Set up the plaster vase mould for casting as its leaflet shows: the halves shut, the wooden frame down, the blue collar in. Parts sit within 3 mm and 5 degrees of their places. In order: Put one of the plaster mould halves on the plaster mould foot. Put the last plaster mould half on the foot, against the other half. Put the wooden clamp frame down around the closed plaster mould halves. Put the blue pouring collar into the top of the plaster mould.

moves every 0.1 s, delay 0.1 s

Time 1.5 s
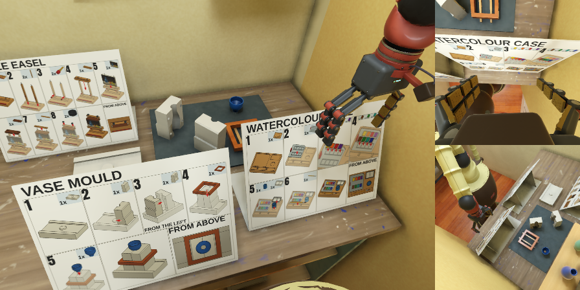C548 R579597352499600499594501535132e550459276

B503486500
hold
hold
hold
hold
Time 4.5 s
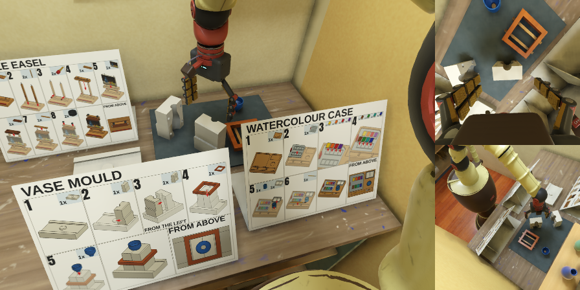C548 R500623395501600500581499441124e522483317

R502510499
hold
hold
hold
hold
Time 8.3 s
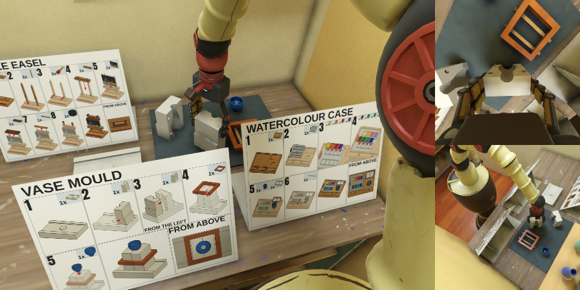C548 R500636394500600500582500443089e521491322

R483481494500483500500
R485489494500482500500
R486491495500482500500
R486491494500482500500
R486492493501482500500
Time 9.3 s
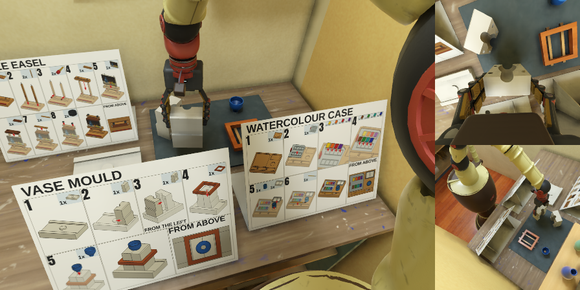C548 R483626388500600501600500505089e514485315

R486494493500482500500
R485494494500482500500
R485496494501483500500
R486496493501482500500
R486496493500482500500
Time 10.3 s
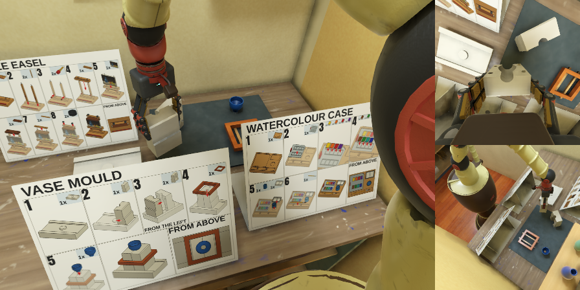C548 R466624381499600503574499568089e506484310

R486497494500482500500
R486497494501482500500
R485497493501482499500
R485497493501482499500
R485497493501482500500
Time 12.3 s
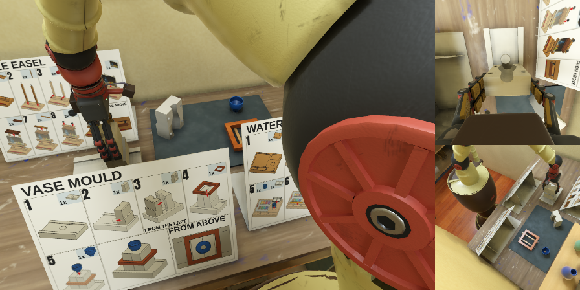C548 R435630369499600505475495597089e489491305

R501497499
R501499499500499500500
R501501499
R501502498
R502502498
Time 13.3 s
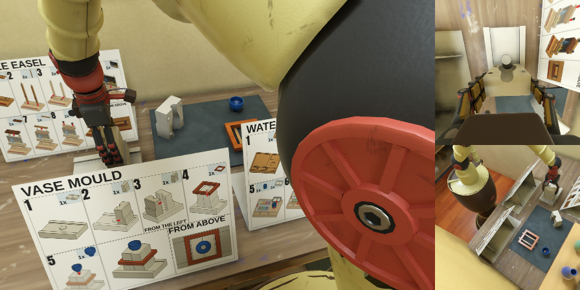C548 R434634369499600505474495596089e488493306

R499498497498500500500
R499499500497500500500
R498500501496500499500
R497500500
R496499499499500500500
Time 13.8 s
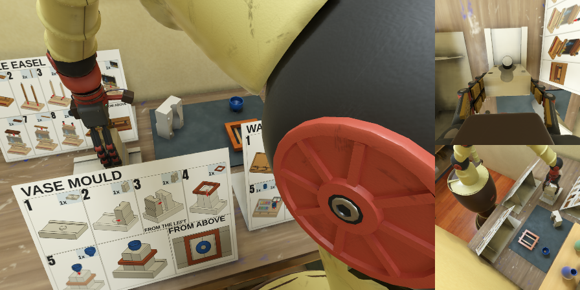C548 R433635368500600501474499596089e486495308

R496497499
R497497499
R499498499
R500499499
hold
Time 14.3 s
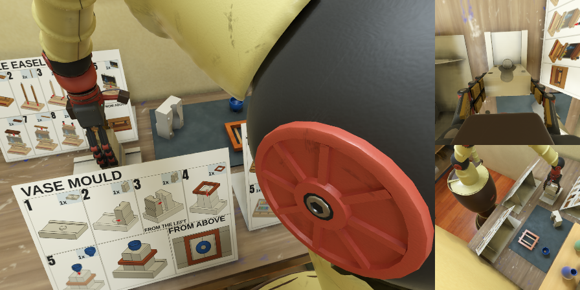C548 R431636368500600500474500596089e485497308

hold
R501497499
hold
hold
R501497500500500500500
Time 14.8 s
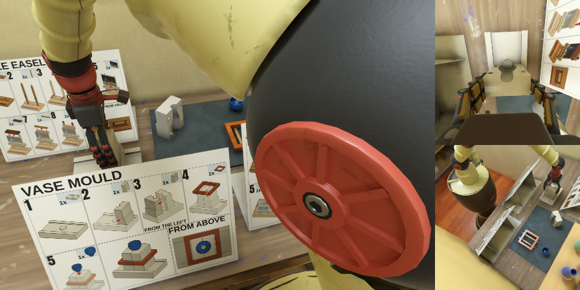C548 R431636368501600500474500596089e484497308

R502496499
hold
hold
hold
R501498499500500500518
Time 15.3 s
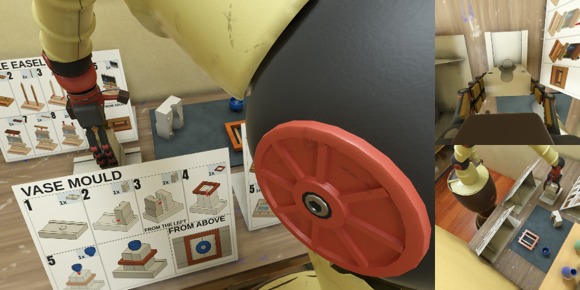C548 R431636368501600500474500596089e485497308

hold
hold
hold
hold
hold
hold
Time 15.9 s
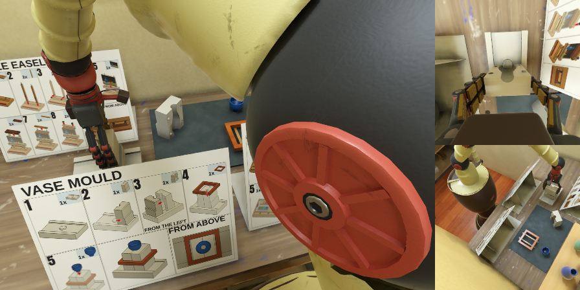C548 R431636368501600500474500596103e484497308

hold
R501498500
R502490500
R502479500500500500516
R504466503500501500500
R507458506500502500500
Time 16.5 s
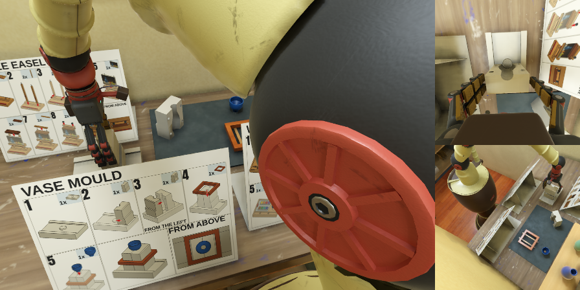C548 R431632368501600500474500596108e485495307

R515464517500507500500
R523476528500513500500
R528489536499517500500
R529497537500517500500
R529503536500517500500
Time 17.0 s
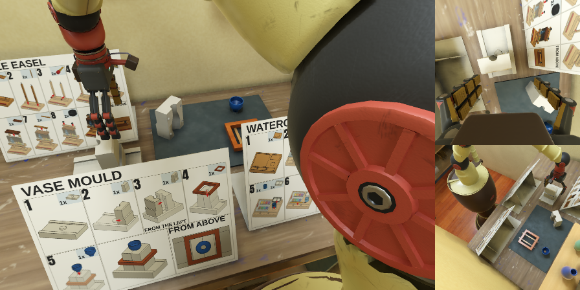C548 R439617380500600499491501600124e493490310

R529503535501517500500
R529504535501517500500
R529506535501517500500
R528509535501517500500
R528510534501517500500
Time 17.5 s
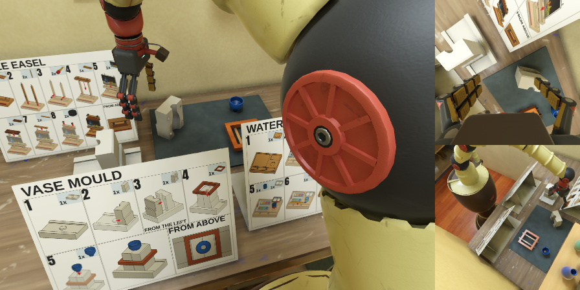C548 R454620400500600499523501597124e499497321

R525511530501514500500
R521512525501510500500
R515513516501506500500
R509511509
R504506504
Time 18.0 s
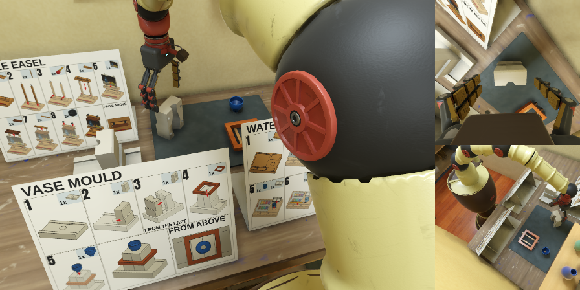C548 R465629416500600499545501589124e504508332

R502501501
R501498499
hold
hold
hold
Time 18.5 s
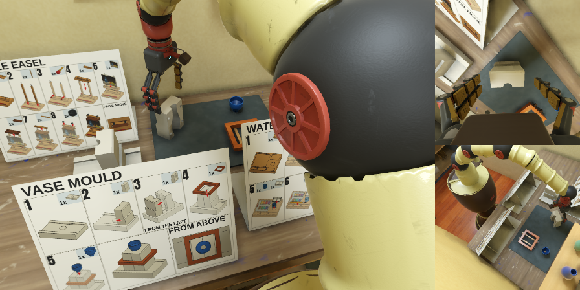C548 R466630417500600500545500589124e504508332

R500508499
R500518499
R500524499
R501521500
R502516499
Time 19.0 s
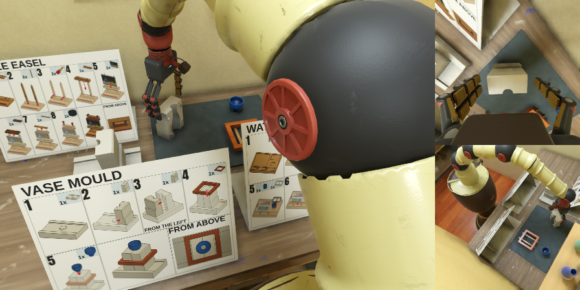C548 R465639417500600500545500589124e502514334

R502510499
R501505498
hold
R501498499
hold
R502498499500500500460
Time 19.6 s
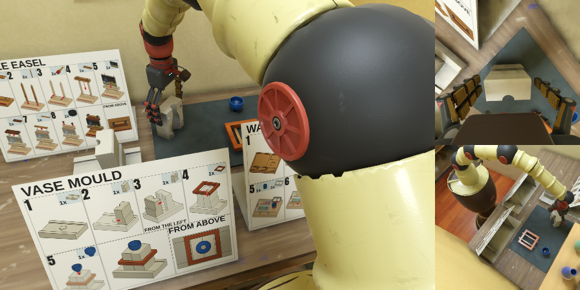C548 R465643417500600500545500589124e502516335

R501498499500500500460
R501498499500500500460
hold
R502498499500500500460
R502498499500500500461
hold
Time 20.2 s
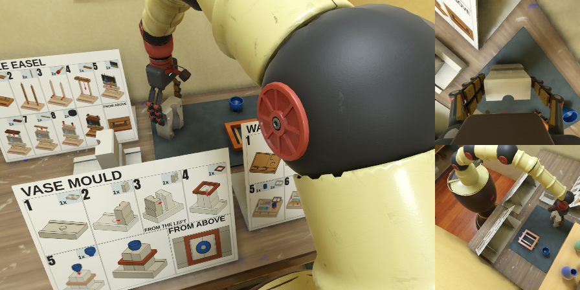C548 R465643416500600500545500589096e502516335

hold
hold
hold
hold
hold
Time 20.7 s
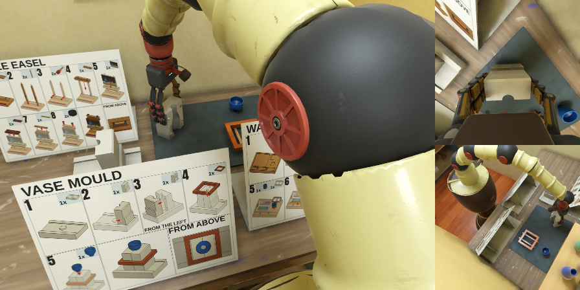C548 R465643416500600500545500589090e502516335

R501496499
R501485499
R501470500
R501452500
R502442498500498501500
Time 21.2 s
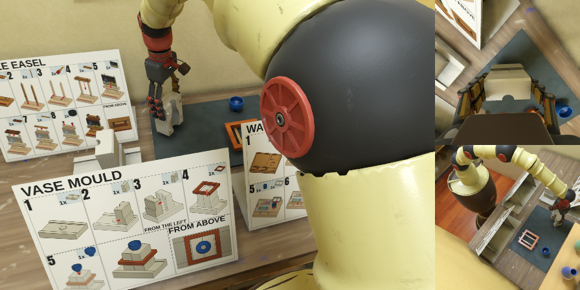C548 R465633417500600500545500589089e503510332

R501438499500495500500
R501439500499493500500
R499441500499492500500
R497442500499491500500
R490442498500491500500
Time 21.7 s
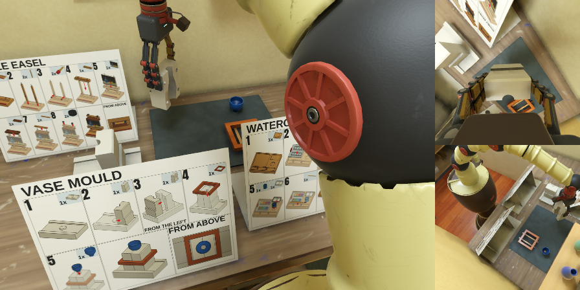C548 R464602416500600499533501594089e506496326

R481447495500492500500
R466465492500492500500
R453485490499492500500
R447500487499492500500
R447504485500491501500
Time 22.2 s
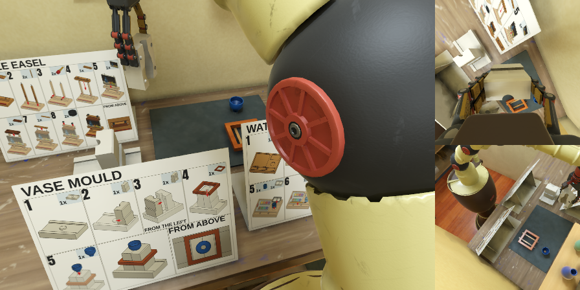C548 R444588412501600497518502598089e496498323

R451505479500491501500
R455503473500492501500
R459504467500492501500
R462506462499491501500
R469506456499491501500
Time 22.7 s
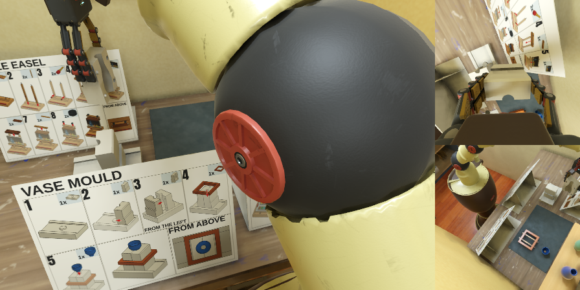C548 R422593399501600497504503600089e486501319

R477505451499492501500
R484505447499492501500
R488507448499492500500
R493520455498492500500
R498534465498492500500
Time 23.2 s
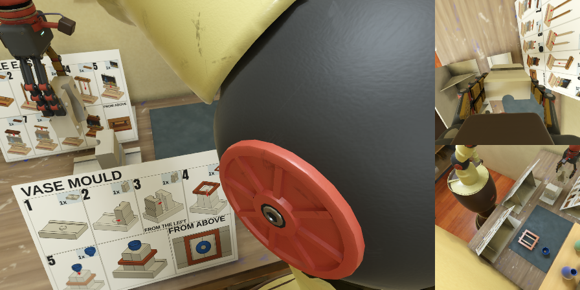C548 R411598372501600497488503599089e482492305

R504546479498492500500
R508548490499492500500
R509544496499494501500
R509537499
R507526500500499500500
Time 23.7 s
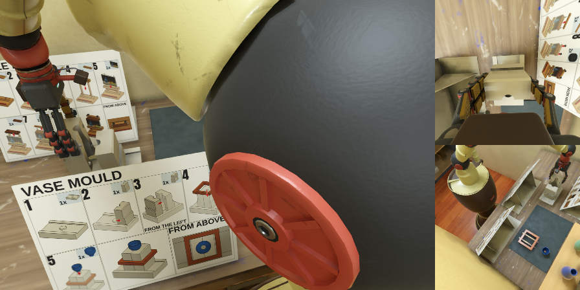C548 R413624364501600494475506597089e478497305

R506517500
R503506500
hold
R502497499
hold
hold
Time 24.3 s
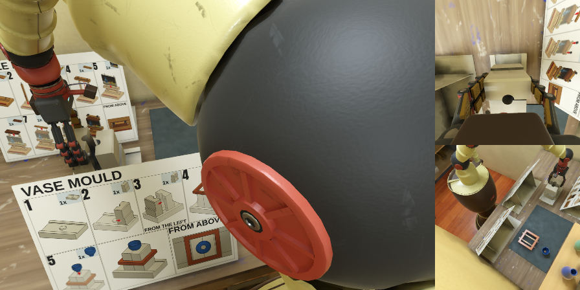C548 R414631364502600495474506596089e477502307

R502498499
R502501499
R502503499
R502502500
R502502500
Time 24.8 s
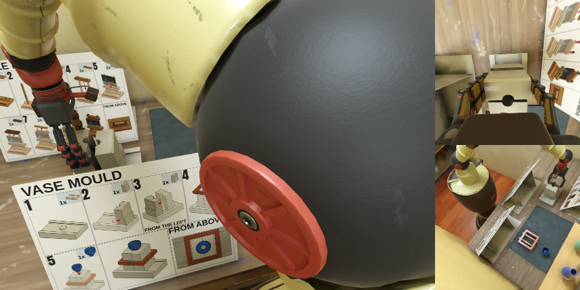C548 R415633364502600494474506597089e476503307

R502500501
R502499502501499500500
R503498502502499501500
R504499499503500501500
R505498497503500501500
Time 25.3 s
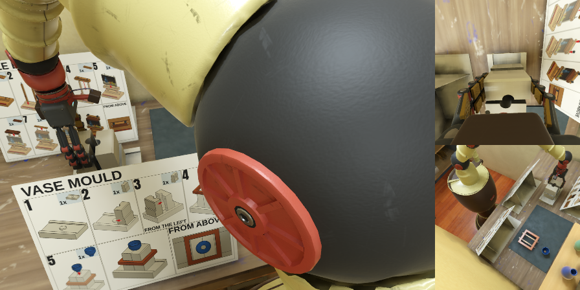C548 R415635365501600496474504596089e476504308

R506498497503500501500
R507498498
R507498499
R507498500
R506498500
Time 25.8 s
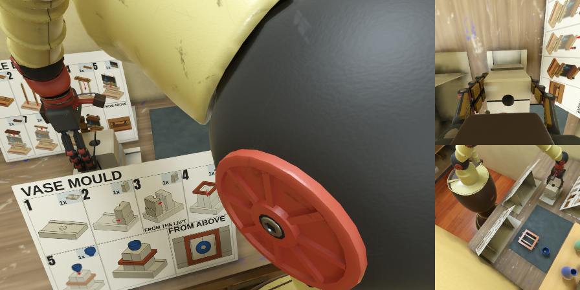C548 R418636365500600500474500596089e478501306

hold
R502498499
hold
hold
R502496499
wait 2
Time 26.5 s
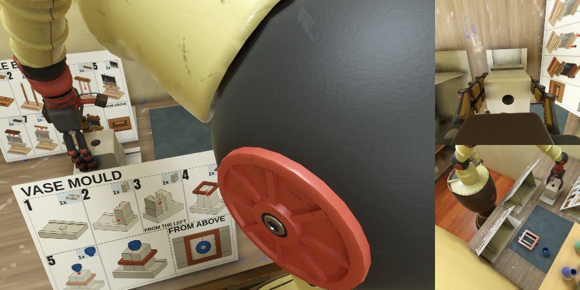C548 R419636365500600500474500596089e479501307

hold
hold
hold
hold
hold
R502498499500500500518
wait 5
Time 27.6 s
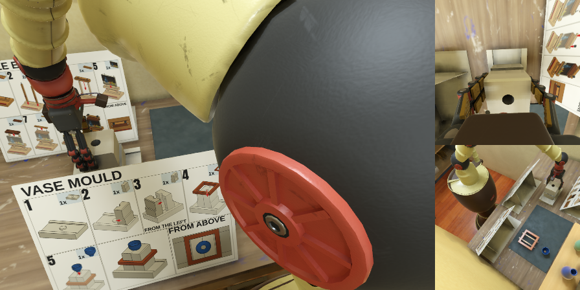C548 R419636365500600500474500596092e479501307

hold
hold
R501496499
R501486499
R502474500500500500524
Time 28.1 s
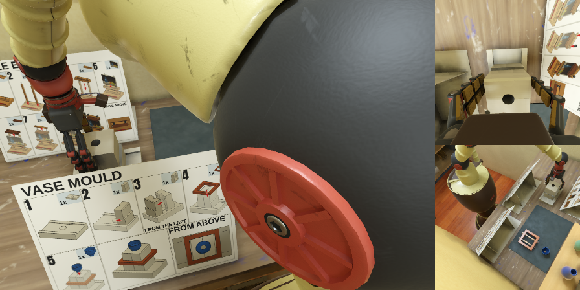C548 R419636365500600500474500596108e479501307

R509463502500501500500
R519461505500503500500
R533471510500508500500
R544485514500513499500
R547497516499517499500
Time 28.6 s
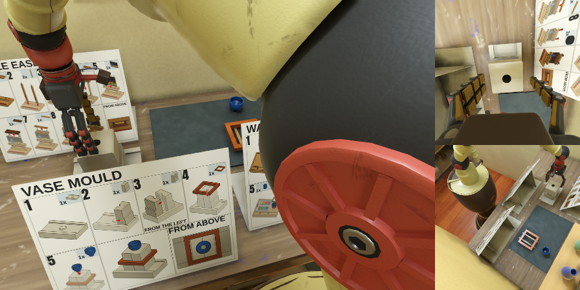C548 R429620368500600500482500598114e489489304

R545501517499518500500
R545505516500518500500
R545506515501518500500
R546507514500519499500
R545507514500519499500
